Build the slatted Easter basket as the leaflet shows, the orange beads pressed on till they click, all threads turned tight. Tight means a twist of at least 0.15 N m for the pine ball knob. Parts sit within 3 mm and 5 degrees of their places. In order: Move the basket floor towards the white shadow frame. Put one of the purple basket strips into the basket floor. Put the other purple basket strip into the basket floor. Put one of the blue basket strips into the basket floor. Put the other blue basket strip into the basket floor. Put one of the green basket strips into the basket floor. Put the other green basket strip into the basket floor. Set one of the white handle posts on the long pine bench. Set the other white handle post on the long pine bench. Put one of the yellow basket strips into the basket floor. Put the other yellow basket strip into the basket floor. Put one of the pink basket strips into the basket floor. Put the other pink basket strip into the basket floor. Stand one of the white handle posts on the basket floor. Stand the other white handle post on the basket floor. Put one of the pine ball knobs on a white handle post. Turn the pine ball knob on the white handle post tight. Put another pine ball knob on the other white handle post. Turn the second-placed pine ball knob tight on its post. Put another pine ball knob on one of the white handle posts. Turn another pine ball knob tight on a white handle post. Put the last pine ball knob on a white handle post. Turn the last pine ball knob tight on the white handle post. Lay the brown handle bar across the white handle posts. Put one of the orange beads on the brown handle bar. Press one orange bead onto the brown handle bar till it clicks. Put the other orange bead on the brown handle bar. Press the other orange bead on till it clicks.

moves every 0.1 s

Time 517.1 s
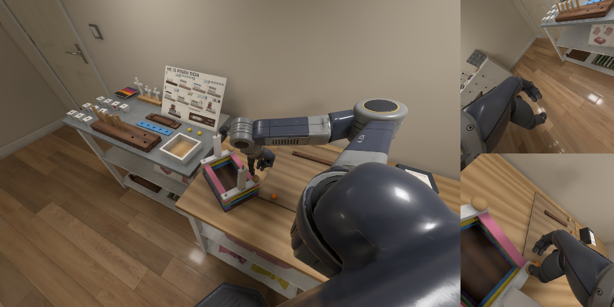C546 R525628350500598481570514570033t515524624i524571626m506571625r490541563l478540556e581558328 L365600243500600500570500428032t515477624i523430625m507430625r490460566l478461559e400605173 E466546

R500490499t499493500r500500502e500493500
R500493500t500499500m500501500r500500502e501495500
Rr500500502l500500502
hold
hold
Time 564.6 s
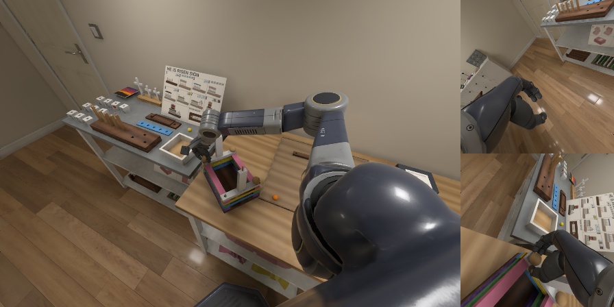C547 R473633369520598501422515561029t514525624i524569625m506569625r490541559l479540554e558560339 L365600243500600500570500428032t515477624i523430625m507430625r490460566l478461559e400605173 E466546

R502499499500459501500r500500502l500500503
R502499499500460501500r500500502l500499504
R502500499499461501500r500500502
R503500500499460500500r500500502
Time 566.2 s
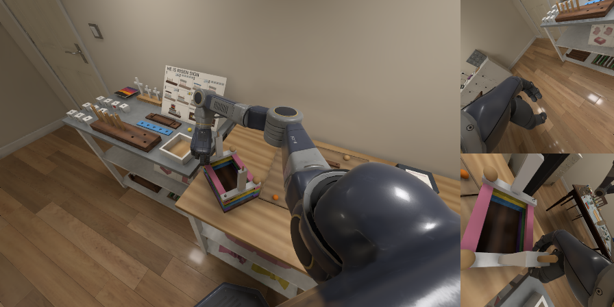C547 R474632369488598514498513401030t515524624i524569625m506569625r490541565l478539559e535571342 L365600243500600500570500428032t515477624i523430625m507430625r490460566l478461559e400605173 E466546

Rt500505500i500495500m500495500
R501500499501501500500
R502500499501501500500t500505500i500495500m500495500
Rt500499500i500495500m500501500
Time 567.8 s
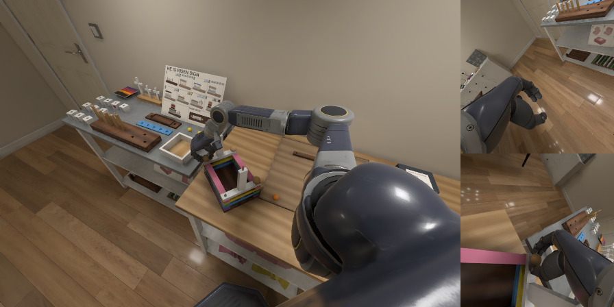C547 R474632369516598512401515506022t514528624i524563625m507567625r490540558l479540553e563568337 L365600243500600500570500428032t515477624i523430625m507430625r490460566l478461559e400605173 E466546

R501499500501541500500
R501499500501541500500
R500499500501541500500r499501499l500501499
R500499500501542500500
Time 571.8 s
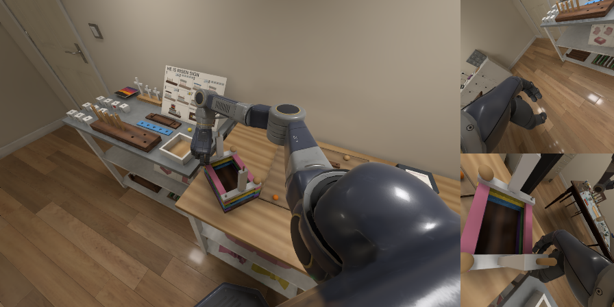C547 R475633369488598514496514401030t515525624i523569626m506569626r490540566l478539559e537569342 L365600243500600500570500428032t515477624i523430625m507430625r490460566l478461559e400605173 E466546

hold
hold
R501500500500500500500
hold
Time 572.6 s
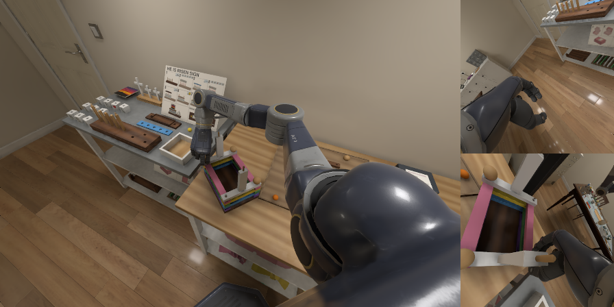C547 R474633369488598514498514401024t515526625i524565626m506566626r490540566l478539559e536569342 L365600243500600500570500428032t515477624i523430625m507430625r490460566l478461559e400605173 E466546

Rt499500500i500498499m500494500
R501500500500501500500t500505499i500495499m500498499
R501500500500505500500t500510497i499493498m500497498r500500498l501501498
R501499500500522500500t501511497r500500497e516500500
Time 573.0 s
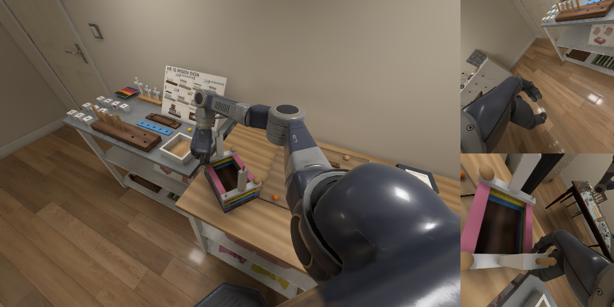C547 R474633369489598515490514402023t515527625i524565626m506565626r490540565l479539558e537570342 L365600243500600500570500428032t515477624i523430625m507430625r490460566l478461559e400605173 E466546

R500500499500541500500l501501497
R500499498500550501500t502509498r500500497e541505495
R500499499501552501500t502510498i499493498m500496498r500500497l500500498
R500499499501553500500t503511497i499492497m500495498l500500498e537496492
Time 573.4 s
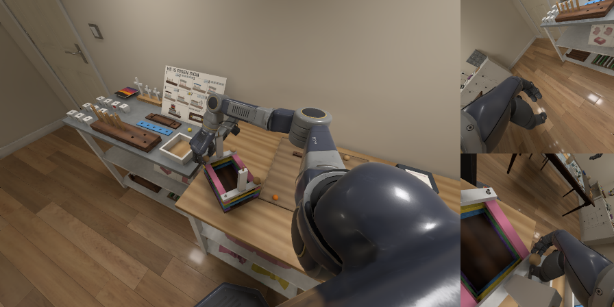C547 R474633369503598519426515435022t512527624i525564626m506565625r490540561l479540556e552571340 L365600243500600500570500428032t515477624i523430625m507430625r490460566l478461559e400605173 E466546

R499499500501552501500t505513497m500494498r500500497l500500498
R498500500500548501500i498493498l500501498e523485494
R499499499500544501500t503510498i498494499r500501497l500501498
R499499499500542501500t502512498l500501498
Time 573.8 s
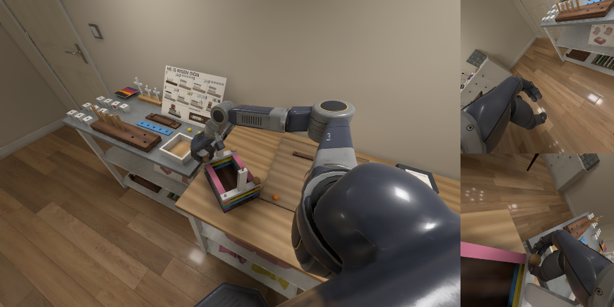C547 R474633369515598513401515499022t515528624i524563626m507566626r490541558l478541553e563564338 L365600243500600500570500428032t515477624i523430625m507430625r490460566l478461559e400605173 E466546

R500500500500540501500t502512497i498493498m499493497r500501498l500501498e498473501
R500500500500538500500t502511497r500501498e494477502
R500500500500538500500t502509498i499495498m500494498
R500500500500540500500t502509498i499494498r499502499
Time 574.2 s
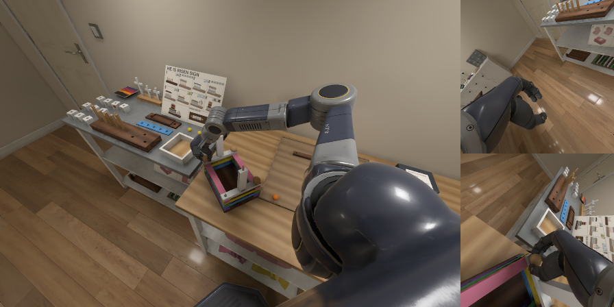C547 R474632369520598503417515554021t515528624i524563626m506566625r490542556l478542551e560555338 L365600243500600500570500428032t515477624i523430625m507430625r490460566l478461559e400605173 E466546

R501499500501542500500t503511497i499494498m500493497
R501500500502545499500t503512497
R501500500503549498500e461500508
R501500500505552495500t502511497m500492497
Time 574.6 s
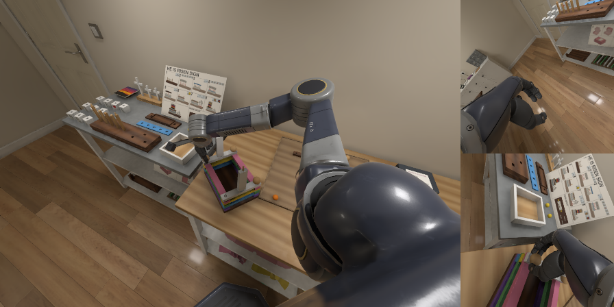C547 R473633369520598493472513595021t516529624i524563625m506566625r489543556l478542551e549554341 L365600243500600500570500428032t515477624i523430625m507430625r490460566l478461559e400605173 E466546

R500500500506552493500e444505505
R500500500505552492500
R501500499503549492500e448514497
R501500498501531495500
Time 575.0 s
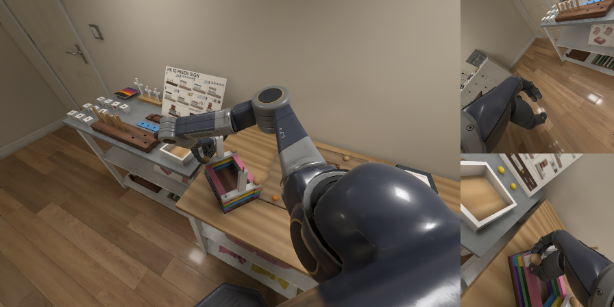C547 R473634369522596484543506590021t516529624i524563625m507567626r489543556l478542551e527558342 L365601243500600500570500428032t515477624i523430625m507430625r490460566l478461559e401606173 E466546

R502499497500511498500
Rt502508498
R502499498t501507499i499495499m499492497
R502499499500500499500t500506499i499496499m499494498
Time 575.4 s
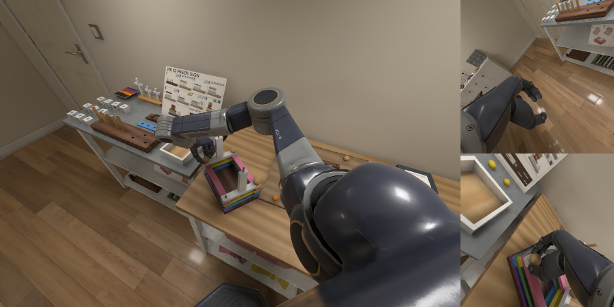C547 R473634369521596483547505588022t517528624i524563626m506566626r489543556l478542551e524559341 L365601243500600500570500428032t515477624i523430625m507430625r490460566l478461559e401606173 E466546

Rt500502500i500499500m500498500
R502499498500499500500t500500499i500501500m501501500
Rt500499500i500502500m501503500
R502500499500496501500t500497500i500503500m500503500
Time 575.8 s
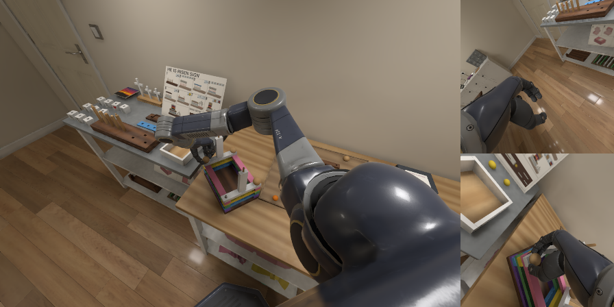C547 R473634369522596483545505589025t517527624i525565626m507569626r489543556l478542551e524559341 L365601243500600500570500428032t515477624i523430625m507430625r490460566l478461559e401606173 E466546

R502500499499477503500m500502500
R502499498497456506500e542487503
R503499498495447507500t499500500i500503500r500499502l500499501
R503499498494446507500t499500500i499502500m499500499r500498504l501498503e555494497
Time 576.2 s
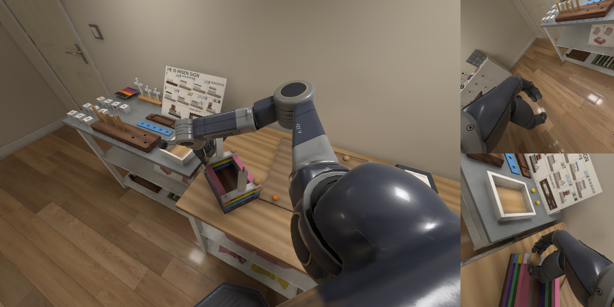C547 R474634369522597492482512598029t516525624i525568626m507570626r490542557l478541552e540556342 L365601243500600500570500428032t515477624i523430625m507430625r490460566l478461559e401606173 E466546

R502499499495447506500m499499499r500499503l500499502
R501500499496450504500t499499500r500499506l501499505e539493492
R501500499497455502500
R500498499499459501500r500500504e522502494
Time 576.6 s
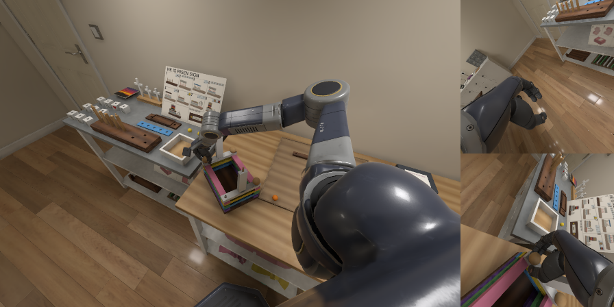C547 R474634369521598502422515561030t516525624i524569626m506569625r490541563l478540557e557553339 L365601243500600500570500428032t515477624i523430625m507430625r490460566l478461559e401606173 E466546

R500498499500462501500r500500502l500500502
R502500499500463501500r500500502
R502500499499463501500
R502499499499462501500r500499501l501500501
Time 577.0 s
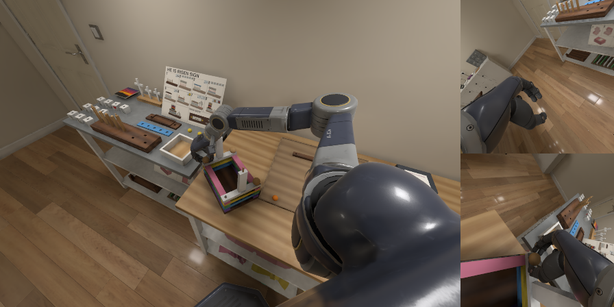C547 R474634369515598511401514509030t515524624i524569626m506569625r490541565l478540559e563560338 L365601243500600500570500428032t515477624i523430625m507430625r490460566l478461559e401606173 E466546

R502500499500459500500r500499501e498532499
R502500500501456500500
R502500499500452500500
R502500499500448499500
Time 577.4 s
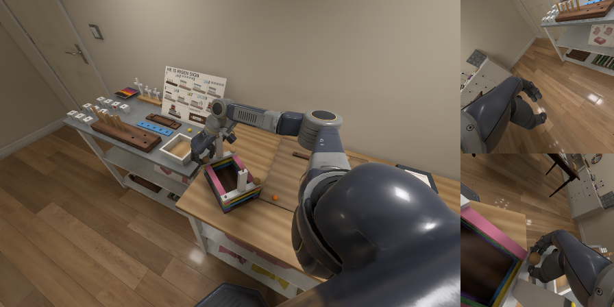C547 R474634369504598518418514444030t515524624i524569626m506569625r490540566l479540559e559572338 L365601243500600500570500428032t515477624i523430625m507430625r490460566l478461559e401606173 E466546

R502500500500445499500e458501510
R502500500500444500500
R501500500500444500500e451492506
R502500500501443499500
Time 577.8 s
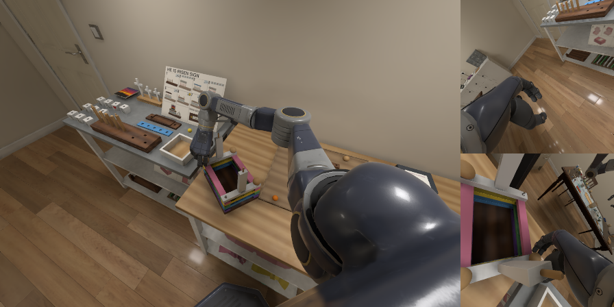C547 R474634369488598515488513402030t515524624i524569626m506569625r490540566l479540559e541572341 L365601243500600500570500428032t515477624i523430625m507430625r490460566l478461559e401606173 E466546

R502498501501452499500
R501498500501475499500
R501499500501493499500
hold
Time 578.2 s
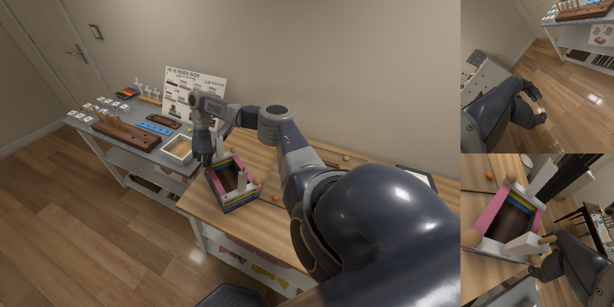C547 R474634369485598511521514403030t515524624i524569626m506569625r490540566l479540559e530570342 L365601243500600500570500428032t515477624i523430625m507430625r490460566l478461559e401606173 E466546

hold
hold
R502500499t500503500i500496500m500497500
Rt500505500i500493500m500495500
R502499499m500495500
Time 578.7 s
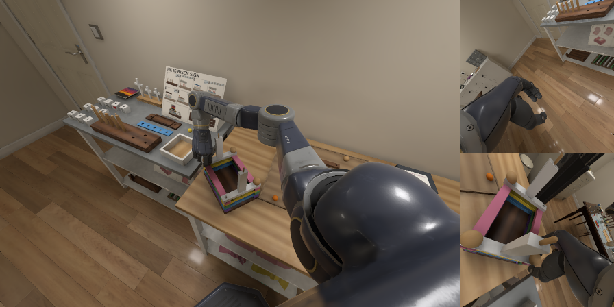C547 R474634369485598511521514403027t515526624i524567626m506568625r490540566l479540559e530570342 L365601243500600500570500428032t515477624i523430625m507430625r490460566l478461559e401606173 E466546

Rt499500500i500498499m500499500
Rt500506498i499496498m500498498r500500499
Rt501512497i499493498m500495498r500500497l500500498
Rt502516496i499491498m500492497
R502499499500502500500r500500497l501500497
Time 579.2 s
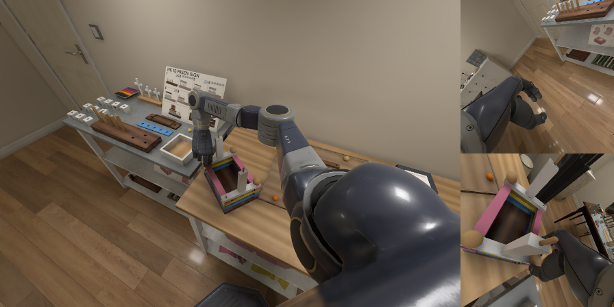C547 R474634369485598511521514403022t515528624i524565626m506566625r490540564l479540558e530570342 L365601243500600500570500428032t515477624i523430625m507430625r490460566l478461559e401606173 E466546

R501499499500513500500t502515496i498491497m500492497r500500497e507498501
R501499499500525500500l501501498
R501499499500531500500r500500497l500500498
R501499499500532501500l500500498
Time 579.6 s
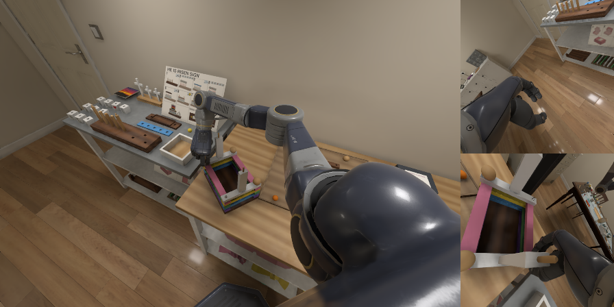C547 R474634369490598515490514402022t515528624i524564625m506566625r490540561l479540555e537570342 L365601243500600500570500428032t515477624i523430625m507430625r490460566l478461559e401606173 E466546

R501499499500532501500r500501497l500500498
R501499499500532501500e527502497
R501499499500532501500r500501498l500501498
R501499500500532500500
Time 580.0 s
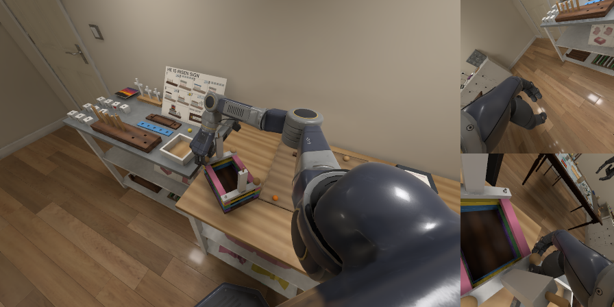C547 R475634369498598518445514418022t515528624i524564625m506566625r490541558l479540553e550572340 L365601243500600500570500428032t515477624i523430625m507430625r490460566l478461559e401606173 E466546

R500499500501532500500e523499495
R500499500501530501500t504515496r500501499l500501499
R500499499500519501500
hold
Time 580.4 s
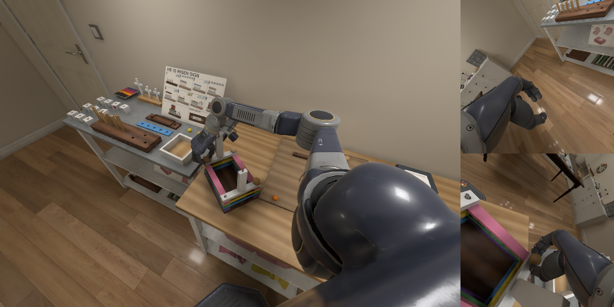C547 R474634369505598518417514446022t514528624i524563625m506566625r490541557l478542551e558572338 L365601243500600500570500428032t515477624i523430625m507430625r490460566l478461559e401606173 E466546

Rt505516495r500501499
hold
Rt505519494i499491498m499490496
R501499499t506530488i498485495m499485493
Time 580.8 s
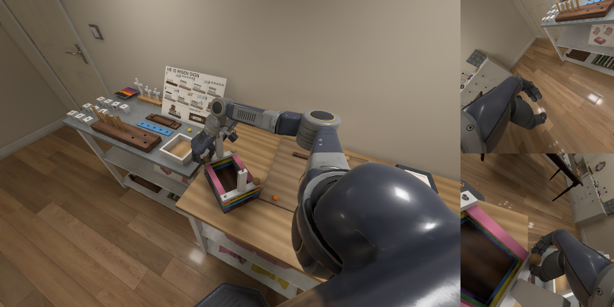C547 R474634369505598518416514447022t514528624i524563625m506566625r490542556l478542551e558572338 L365601243500600500570500428032t515477624i523430625m507430625r490460566l478461559e401606173 E466546

R501499499500503500500t507534486i497483495m499483493
R501499499500514500500i497482494m499482493r499501500
R501499500501526500500e513491497
R501500501501532500500t506534485
